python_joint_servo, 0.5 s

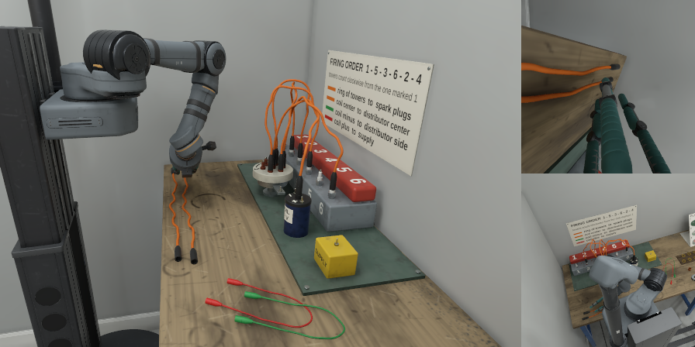R joints 63 -103 86 126 115 95 -21, 296 229 54, 5 82 -57, -84 34 41, 43. Torso joints 937. Base. Camera 174 -991 515, 29 88 -37, 95 -31 3
arm.servo_j([1.095, -1.802, 1.498, 2.203, 2.003, 1.660, -0.371])
arm.gripper.move(0.043)
torso.move(0.937)
base.move(0.000, 0.000, 0.000)

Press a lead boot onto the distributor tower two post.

arm.servo_j([0.952, -1.826, 1.534, 2.125, 2.129, 1.667, -0.274])
arm.gripper.move(0.032)
